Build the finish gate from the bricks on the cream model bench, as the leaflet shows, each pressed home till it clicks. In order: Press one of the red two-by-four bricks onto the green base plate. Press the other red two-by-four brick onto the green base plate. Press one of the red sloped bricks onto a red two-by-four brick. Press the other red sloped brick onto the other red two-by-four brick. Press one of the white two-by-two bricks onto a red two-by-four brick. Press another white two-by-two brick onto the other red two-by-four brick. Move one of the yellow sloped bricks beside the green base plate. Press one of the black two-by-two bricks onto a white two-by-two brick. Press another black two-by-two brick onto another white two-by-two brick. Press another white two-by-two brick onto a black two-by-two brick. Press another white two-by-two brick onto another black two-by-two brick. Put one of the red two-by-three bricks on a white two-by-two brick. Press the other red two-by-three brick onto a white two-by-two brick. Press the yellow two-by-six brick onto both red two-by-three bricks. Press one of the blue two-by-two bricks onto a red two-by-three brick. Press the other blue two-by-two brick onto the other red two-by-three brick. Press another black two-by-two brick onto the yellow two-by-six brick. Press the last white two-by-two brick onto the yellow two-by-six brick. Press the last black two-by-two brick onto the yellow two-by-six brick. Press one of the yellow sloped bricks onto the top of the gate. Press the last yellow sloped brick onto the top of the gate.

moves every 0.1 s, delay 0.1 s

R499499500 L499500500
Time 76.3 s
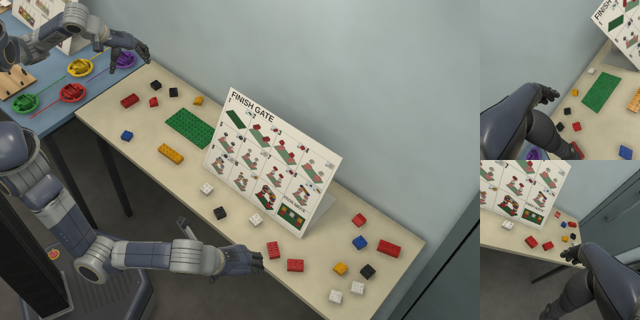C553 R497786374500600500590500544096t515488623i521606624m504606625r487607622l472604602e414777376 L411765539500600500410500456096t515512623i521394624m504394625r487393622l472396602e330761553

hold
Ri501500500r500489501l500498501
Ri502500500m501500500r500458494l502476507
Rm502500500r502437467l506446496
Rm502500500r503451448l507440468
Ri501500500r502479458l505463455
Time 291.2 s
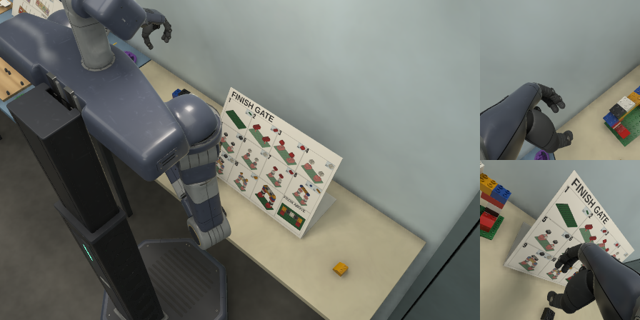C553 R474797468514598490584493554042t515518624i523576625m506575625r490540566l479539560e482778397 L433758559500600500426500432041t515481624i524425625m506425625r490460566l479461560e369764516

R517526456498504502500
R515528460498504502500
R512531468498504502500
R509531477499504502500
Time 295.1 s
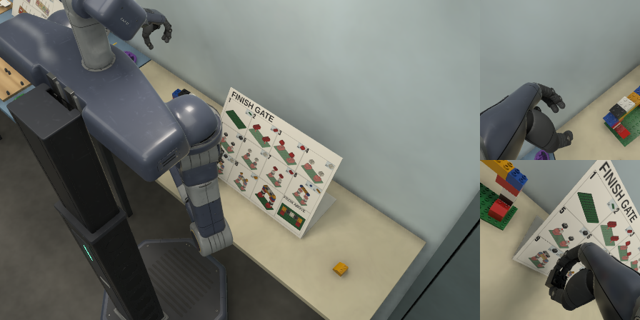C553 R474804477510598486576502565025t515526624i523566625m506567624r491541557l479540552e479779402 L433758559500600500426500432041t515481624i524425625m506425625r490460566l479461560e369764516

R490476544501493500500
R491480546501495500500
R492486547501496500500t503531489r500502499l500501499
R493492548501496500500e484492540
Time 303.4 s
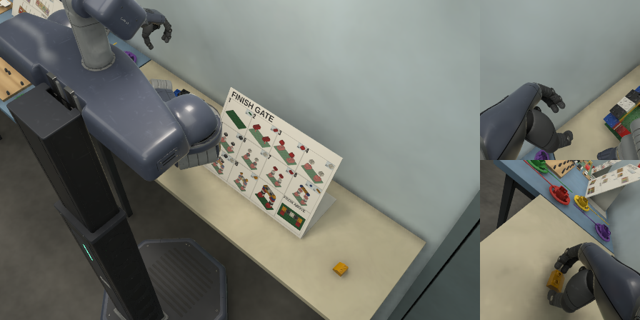C553 R412831541500600500428500569036t515521624i524572625m506572625r490540566l479539560e463763456 L433758559500600500426500432041t515481624i524425625m506425625r490460566l479461560e369764516

Ri500496500m500495500
Rt500503500i500496500m500495500
Rt500498500i500496500m500501500
R501497499i500496500m500501500
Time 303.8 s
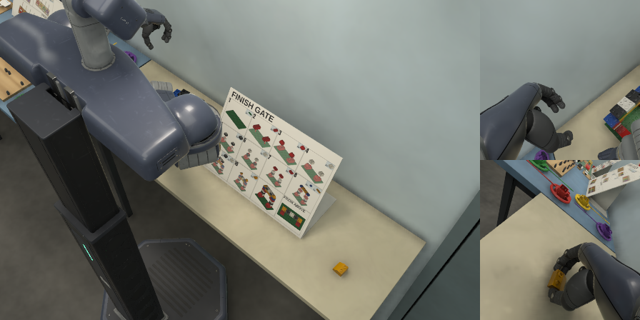C553 R412832541500600500428500569030t515523624i524568625m506567625r490540566l479539560e463763456 L433758559500600500426500432041t515481624i524425625m506425625r490460566l479461560e369764516

R501493499t501507499i499498500m500496499
R500486499t502521495i499494498m500490497r500500497l500500498
R500481498500501500500t503532490i498488496m500485494
R503476498500505500500t503532489i498486495m499485494r500500497l501500497
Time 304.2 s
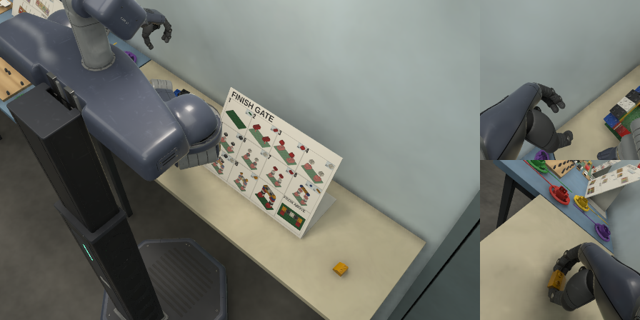C553 R412829541500600500428500569027t515524624i524567625m506566625r490540566l479539559e463763455 L433758559500600500426500432041t515481624i524425625m506425625r490460566l479461560e369764516

R506472498501509501500i498484495m499484493r500500497
R512467496501514501500r500500497l501501497
R518463494501517501500r500500497e502511483
R524463492501518501500r500500497l500500498
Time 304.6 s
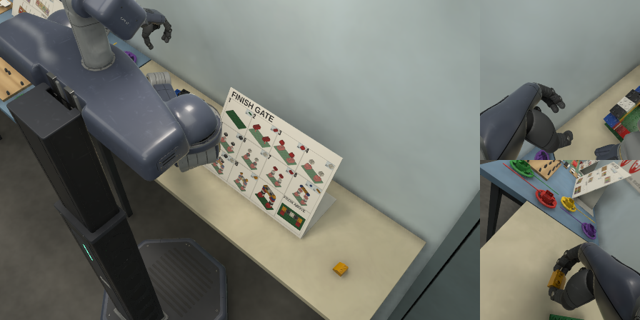C553 R416815541499600501440498580026t515525624i524566625m506566625r490540561l479540555e466769448 L433758559500600500426500432041t515481624i524425625m506425625r490460566l479461560e369764516

R527465490501518500500i498485495r500501497l500500498
R531467489501519500500
R534469488501519500500
R537472486501518500500r499501498l500501499
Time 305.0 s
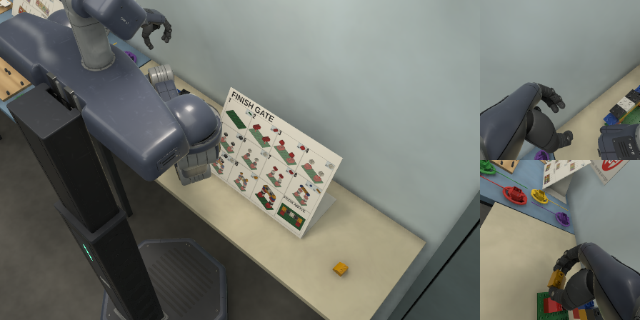C553 R429800537498600504465496594026t515525624i524566625m506566625r491541558l479540553e468773441 L433758559500600500426500432041t515481624i524425625m506425625r490460566l479461560e369764516

R539474484501518500500
R542477482501518500500
R543481481501518500500r500502499l500501499
R542486481500519500500
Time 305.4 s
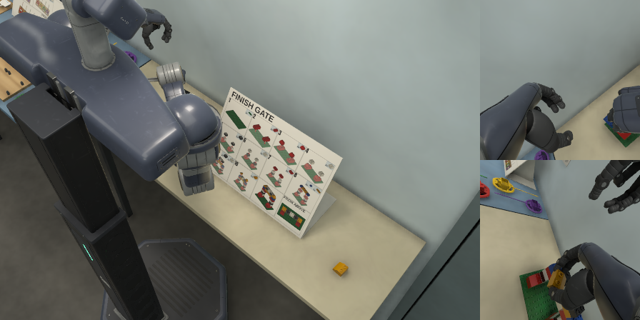C553 R447789530499600507493493599026t515525624i524566625m506566625r490541557l478541552e471776434 L433758559500600500426500432041t515481624i524425625m506425625r490460566l479461560e369764516

R540490483498519499500
R535495487497518499500
R530500491497518500500
R525506495498518500500
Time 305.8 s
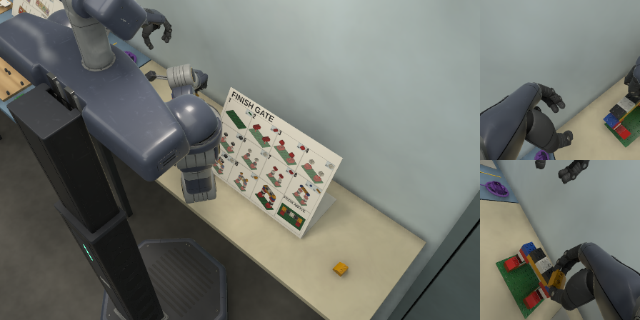C553 R462785524501600505518495598026t515525624i524566625m506566625r490543556l478542551e472777431 L433758559500600500426500432041t515481624i524425625m506425625r490460566l479461560e369764516

R519512499498518500500
R513518503498518500500
R508522507498518500500
R502522509498515501500
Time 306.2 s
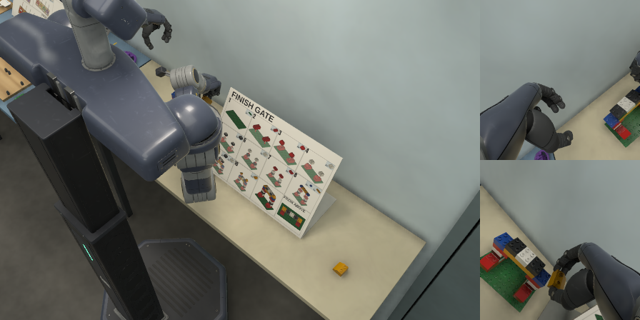C553 R471792524501600501548498588026t515525624i524566625m506566625r490543556l478542551e471776432 L433758559500600500426500432041t515481624i524425625m506425625r490460566l479461560e369764516

R499519508499511501500
R499511504500506500500
hold
R499499499
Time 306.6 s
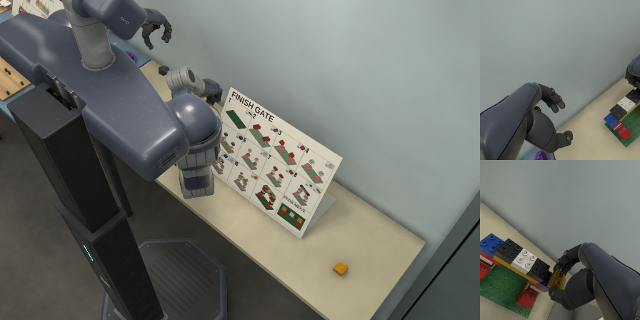C553 R471798528500600500560500580026t515525624i524566625m506566625r490543556l478542551e471776434 L433758559500600500426500432041t515481624i524425625m506425625r490460566l479461560e369764516

hold
R499500499
R496502502499499498500
R493504505498499496500
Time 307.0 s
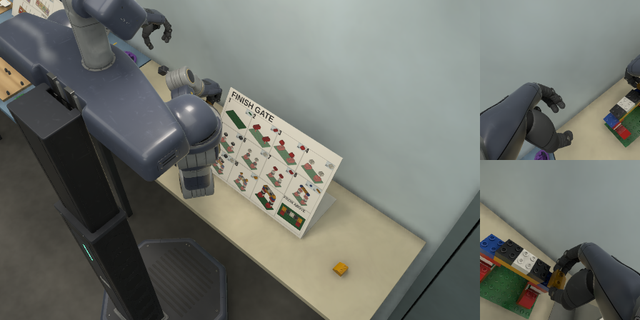C553 R471798528500600500559500580026t515525624i524566625m506566625r490543556l478542551e471776434 L433758559500600500426500432041t515481624i524425625m506425625r490460566l479461560e369764516

R495504504498499497500
R497503501
R500502501
R501501501
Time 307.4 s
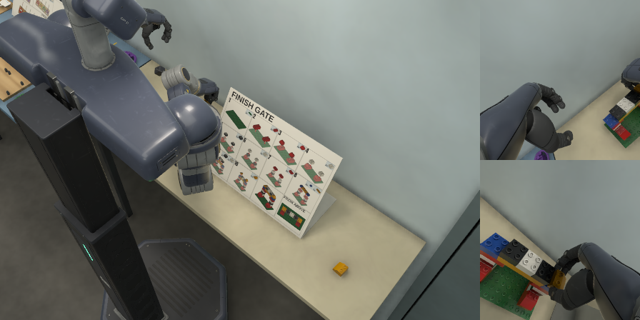C553 R469800530504600497558500581026t515525624i524566625m506566625r490543556l478542551e470775437 L433758559500600500426500432041t515481624i524425625m506425625r490460566l479461560e369764516

R500500499
R498500497
R499501498
R501501501
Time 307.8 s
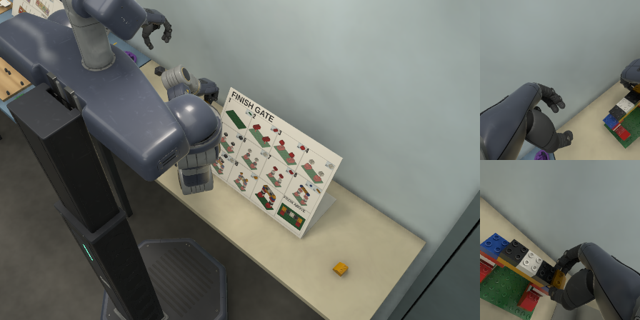C553 R469801530504600497558500581026t515525624i524566625m506566625r490543556l478542551e470775437 L433758559500600500426500432041t515481624i524425625m506425625r490460566l479461560e369764516

R501501499t502531488m499484494
R499501497
hold
R500503498
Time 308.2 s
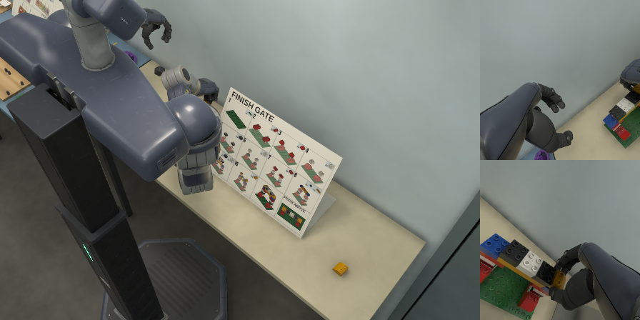C553 R469801530504600498558500581025t515526624i524566625m506566625r490543556l478542551e470775437 L433758559500600500426500432041t515481624i524425625m506425625r490460566l479461560e369764516

R501506498
R501510498
R501510498
hold
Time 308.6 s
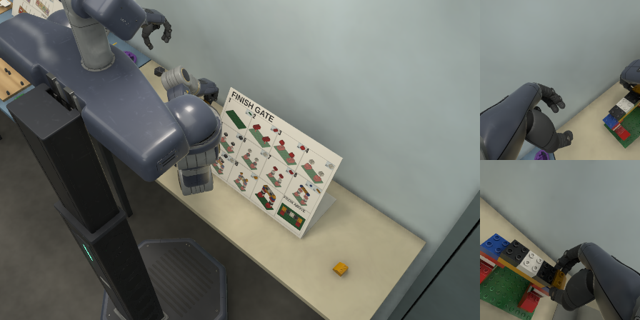C553 R469801530504600499558499581025t514525624i523566625m506566625r490543556l478542551e470775437 L433758559500600500426500432041t515481624i524425625m506425625r490460566l479461560e369764516

hold
R500502497499500500500
R499496496500500500500
R498497498
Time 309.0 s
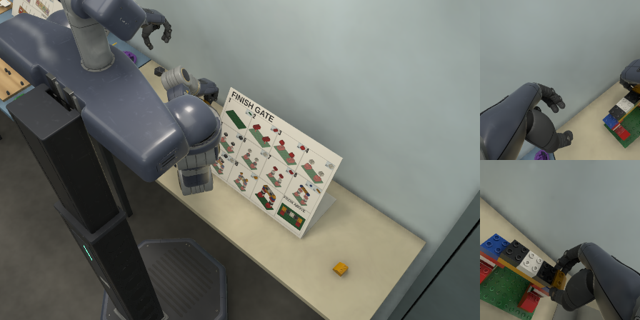C553 R469801530504600498558499581025t514525624i523566625m506566625r490543556l478542551e470775437 L433758559500600500426500432041t515481624i524425625m506425625r490460566l479461560e369764516

R497499499
R499500501501499500500
R501500502501498500500
R500500499500500500500
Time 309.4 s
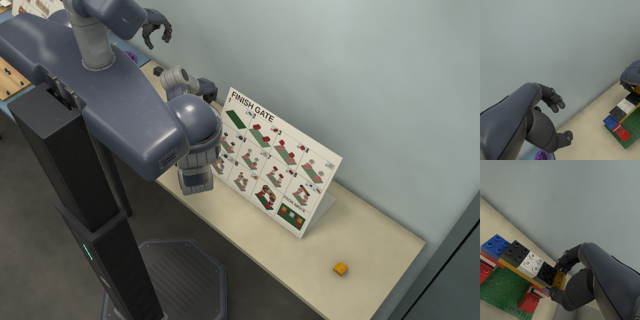C553 R468801531504600499557498582025t514525624i523566625m506566625r490543556l478542551e470775437 L433758559500600500426500432041t515481624i524425625m506425625r490460566l479461560e369764516

R499500497500503500500
R500500499
R501500501
R500500499500498500500
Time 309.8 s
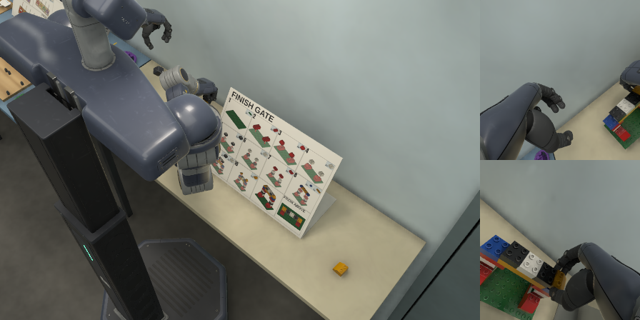C553 R468801531504600499559499581025t514525624i523566625m506566625r490543556l478542551e469775437 L433758559500600500426500432041t515481624i524425625m506425625r490460566l479461560e369764516

R499500496500497500500
R500501498
R501501501500501500500
hold
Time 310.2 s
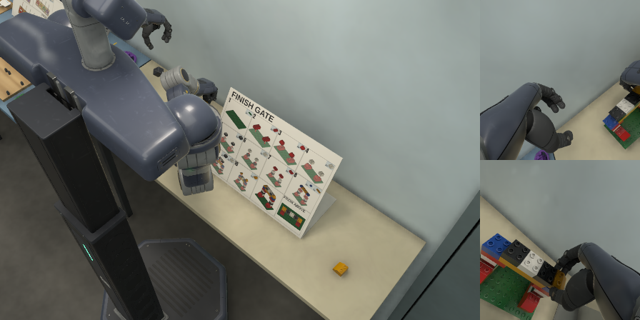C553 R468801531504600499557499582025t515525624i523566625m506566625r490543556l478542551e470775437 L433758559500600500426500432041t515481624i524425625m506425625r490460566l479461560e369764516

R501502499
R501506498
R500509497
R500509497
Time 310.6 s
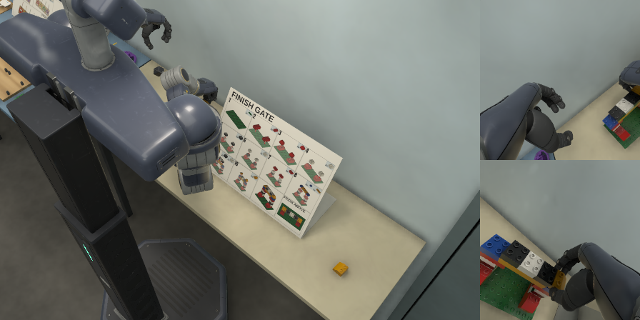C553 R468801531504600499558498581025t514525624i523566625m506566625r490543556l478542551e470775437 L433758559500600500426500432041t515481624i524425625m506425625r490460566l479461560e369764516

hold
hold
R501509497
R501511497t503524493i499489497m500488495
R500507497t501508498i500496499m500496499
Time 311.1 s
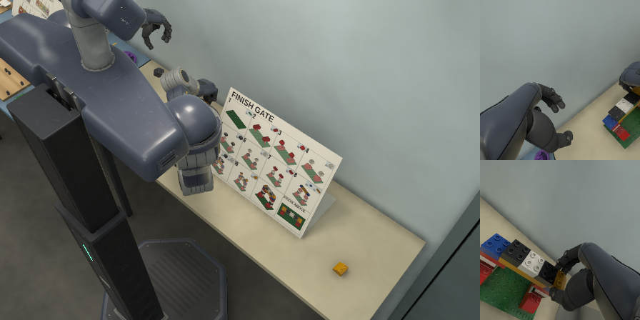C553 R468802531504600500558498581025t514525624i523565625m506565625r490543556l478542551e470775436 L433758559500600500426500432041t515481624i524425625m506425625r490460566l479461560e369764516

R500502498t500499500i500501500m500501500
R500500498t500498500i500502500m500502500
R500498498t500497500i500503500m500503500
R500494498t500497500i500504500m500504500
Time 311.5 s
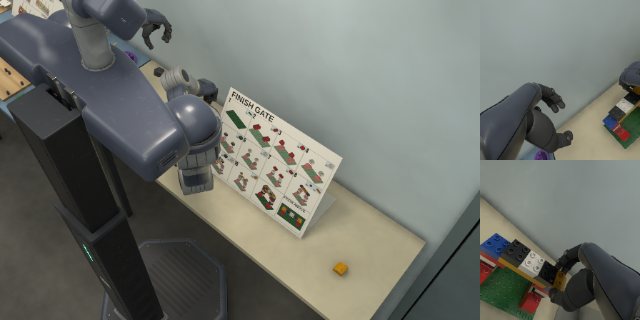C553 R468802531504600498558499581030t514522624i524568625m506568625r490543556l478542551e470775437 L433758560500600500426500432041t515481624i524425625m506425625r490460566l479461560e369764516

R500490498t500495500i500506500m500507500r500498504l501498502
R500484498t501497500r500499503l501498505
R500480498i500504500m500504500r500498506l501498505
R500478494499500498500r500500504l500499502
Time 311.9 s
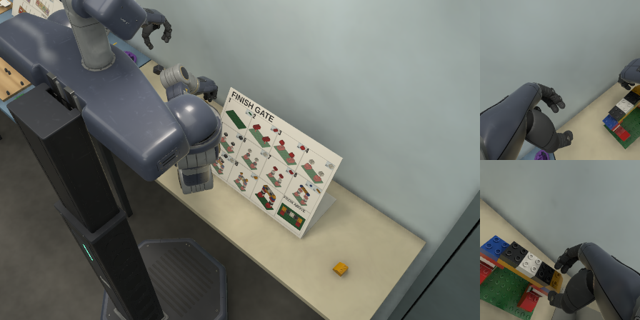C553 R468797531504600499558499581041t515518624i524574625m506575625r490542559l479540554e469774439 L433758559500600500426500432041t515481624i524425625m506425625r490460566l479461560e369764516

R502477486497500495500t500499501r500500504l500500502
R505477474497500495500r500500502l500500502
R508477463497501496500r500500502
R511480456498501496500r500500502l500500502
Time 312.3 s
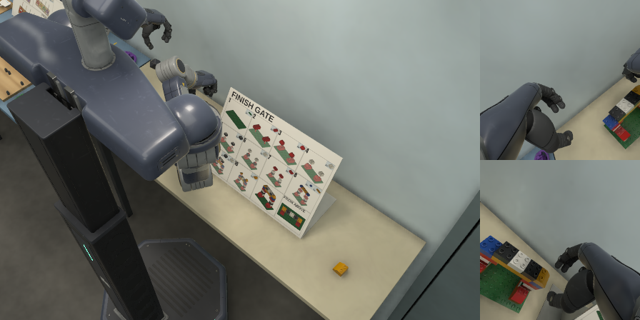C553 R470787523510599495558498581043t515517625i524575625m506576625r490541564l479539557e470775436 L433758559500600500426500432041t515481624i524425625m506425625r490460566l479461560e369764516

R514482454498500497500
R517485453498500497500r500499501
R519487453498500497500r500499501
R522490454498500498500
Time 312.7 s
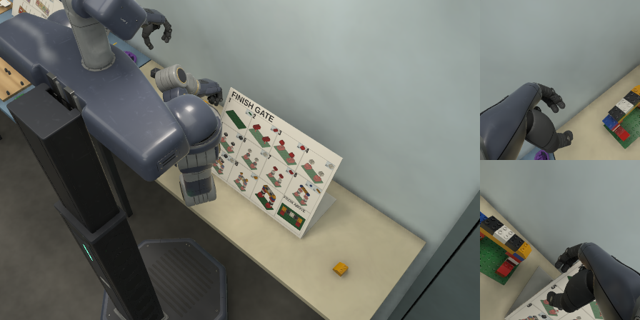C553 R477779503515599493558497581043t515517625i524575625m506576625r490541566l478539559e473778425 L433758559500600500426500432041t515481624i524425625m506425625r490460566l479461560e369764516

R525492457498500498500
R525494462498501498500
R523496468
R518498477499500499500
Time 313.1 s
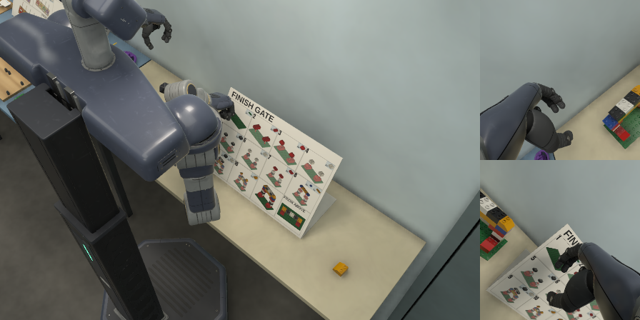C553 R487776485517598491559497581043t515517625i524575625m506576625r490540566l478539559e476780412 L433758559500600500426500432041t515481624i524425625m506425625r490460566l479461560e369764516

R513499485499500499500
R507500492
hold
hold
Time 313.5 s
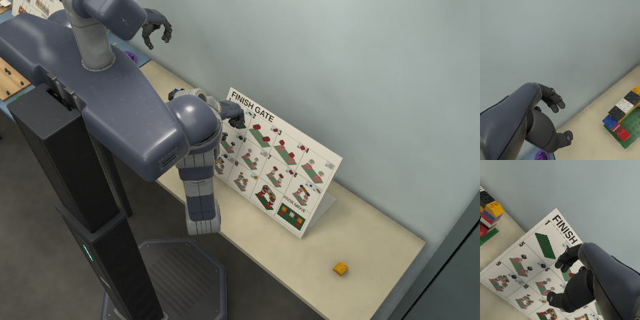C553 R492776480518598490559497581043t515517625i524575625m506576625r490540566l478539559e476780408 L433758559500600500426500432041t515481624i524425625m506425625r490460566l479461560e369764516

hold
B501504501
B502515502
B503529504
B504537505
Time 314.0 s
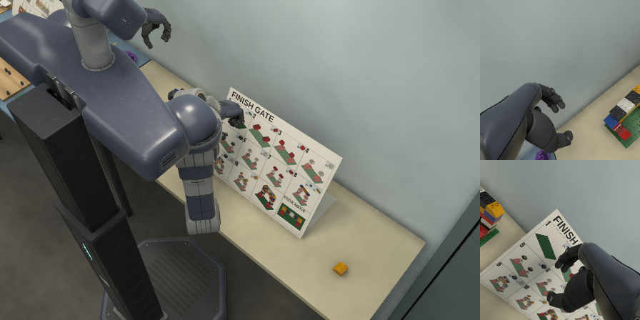C553 R490776482517598491558497581043t515517625i524575625m506576625r490540566l478539559e472780414 L431758561499600501427500432041t515481624i524425625m506425625r490460566l479461560e364764521

R494499504 B504536505
B503526504
hold
hold
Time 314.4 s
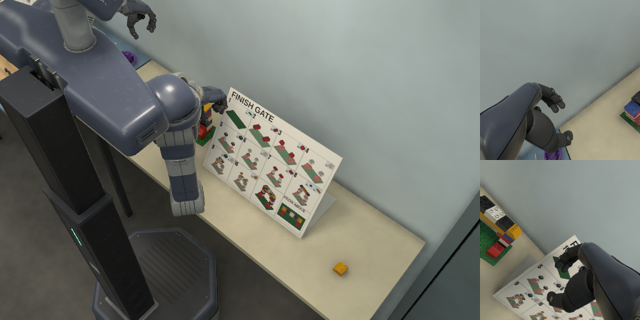C553 R478775496519598490557498582043t515517625i524575625m506576625r490540566l478539559e464780423 L417759575501600499428500431041t515481624i524425625m506425625r490460566l479461560e356764529

hold
hold
hold
hold
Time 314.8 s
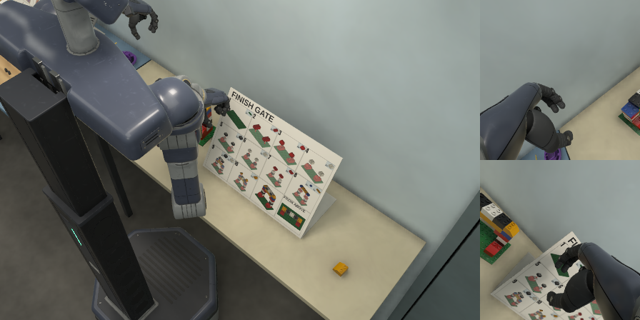C553 R481776492518598491557497582043t515517625i524575625m506576625r490540566l478539559e465780422 L421757571499600501427500431041t515481624i524425625m506425625r490460566l479461560e357764528

hold
hold
hold
hold
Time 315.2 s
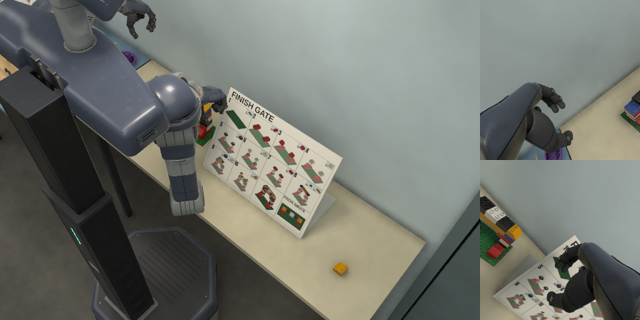C553 R479776494518598490557497582043t515517625i524575625m506576625r490540566l478539559e465780422 L419758573500600500428500431041t515481624i524425625m506425625r490460566l479461560e356764528

R508503492500501501500
R516506484500502501500
R525510475500502501500
R532512469500502502500
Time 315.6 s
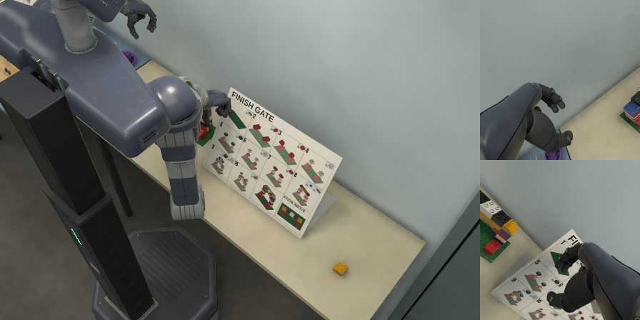C553 R485778490517598490559498581043t515517625i524575625m506576625r490540566l478539559e465779413 L419758573500600500427500431041t515481624i524425625m506425625r490460566l479461560e356764528

R535513466500502501500
R535513465500502501500
R535513464
R535513464500501500500
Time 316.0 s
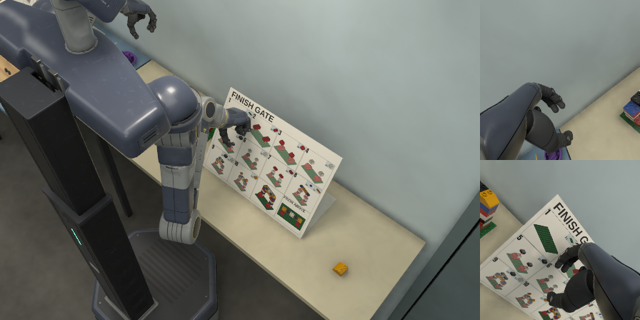C553 R500784475514598489561500579043t515517625i524575625m506576625r490540566l478539559e459773394 L419758572500600500427500431041t515481624i524425625m506425625r490460566l479461560e356764528

R534512463500502500500e480484473
R533512462e482486480
R533512461500501501500e483490488
R532511460500502501500e487494494
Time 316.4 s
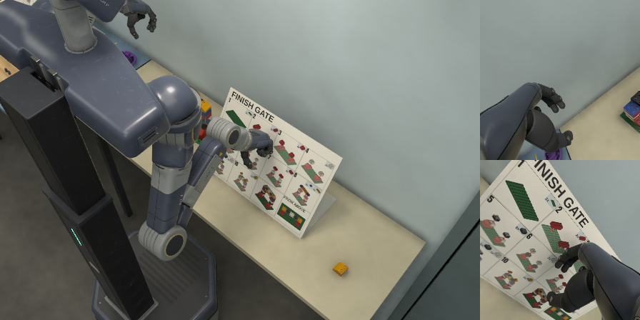C553 R516789459513598488562501578043t515517625i524575625m506576625r490540566l478539559e450768386 L419758572500600500427500431041t515481624i524425625m506425625r490460566l479461560e356764528

R530510459
R529510459500502500500
R529511460500502500500 L499499499
R530513460500503500500
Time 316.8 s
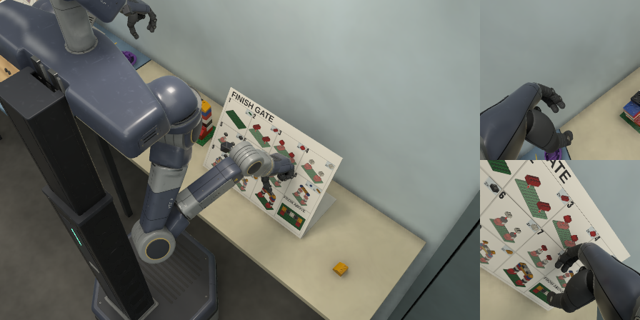C553 R529794441512599488565502576043t515517625i524575625m506576625r490540566l478539559e448767385 L419758572500600500427500431041t515481624i524425625m506425625r490460566l479461560e356764528

R531515462500503499500e507501499
R532517463500502499500
R532519464500502499500
R532520465500503499500
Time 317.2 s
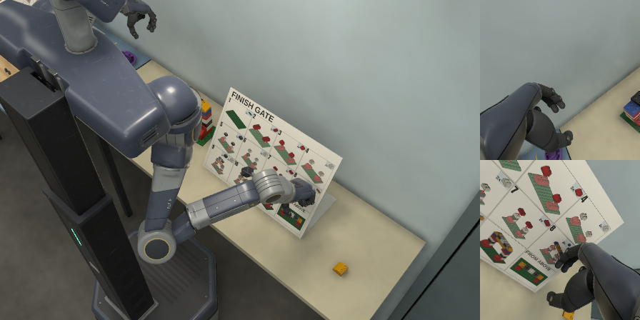C553 R544801424511599488567501574043t515517625i524575625m506576625r490540566l478539559e453768385 L419758572500600500427500431041t515481624i524425625m506425625r490460566l479461560e356764528

R532520466
R532520467500502499500
R533521467500503499500
R533522468500503499500
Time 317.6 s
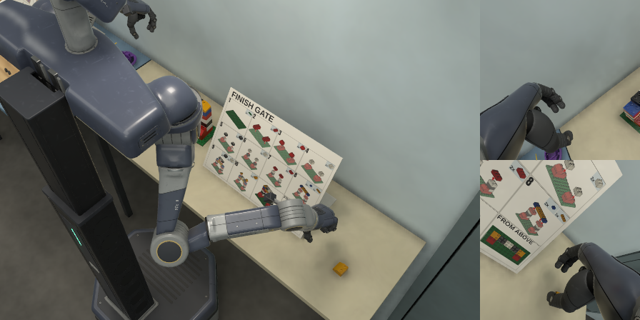C553 R557809411511599488569501572043t515517625i524575625m506576625r490540566l478539559e460767382 L419758572500600500427500431041t515481624i524425625m506425625r490460566l479461560e356764528

R530521471500502499500
R525518475500502499500
R519514481499503499500
R514510487499503499500
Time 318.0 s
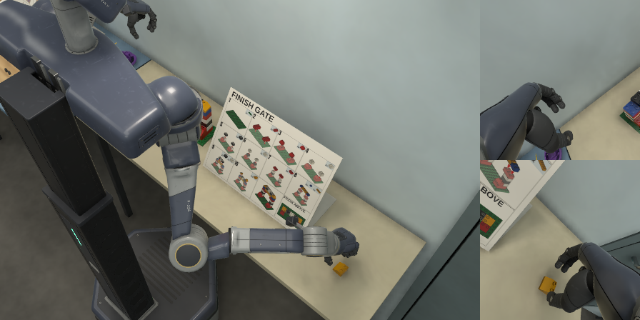C553 R572819398511599488573500569043t515517625i524575625m506576625r490540566l478539559e473763378 L419758572500600500427500431041t515481624i524425625m506425625r490460566l479461560e356764528

R507505493
hold
hold
hold
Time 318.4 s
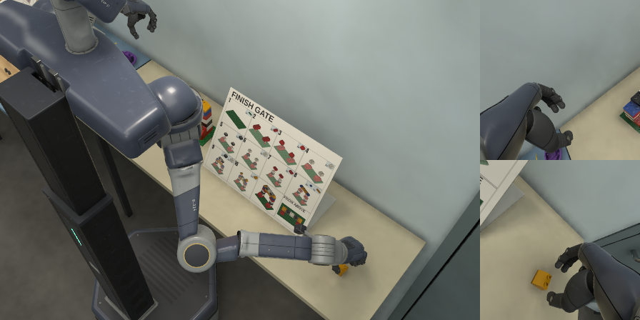C553 R575821395512599487574500567043t515517625i524575625m506576625r490540566l478539559e475763377 L419758572500600500427500431041t515481624i524425625m506425625r490460566l479461560e356764528

hold
hold
R498500501
hold
hold
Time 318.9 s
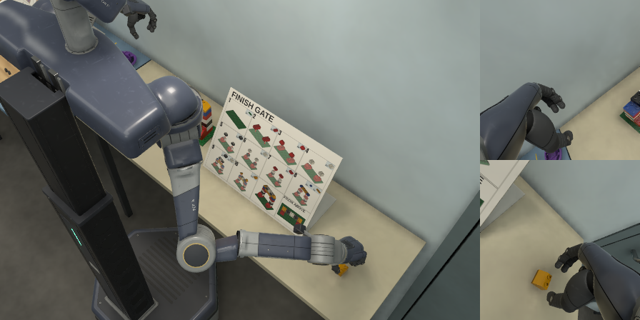C553 R574821396512598487574500567043t515517625i524575625m506576625r490540566l478539559e475763378 L419758572500600500427500431041t515481624i524425625m506425625r490460566l479461560e356764528

hold
R498505501
R498512502
R499517501
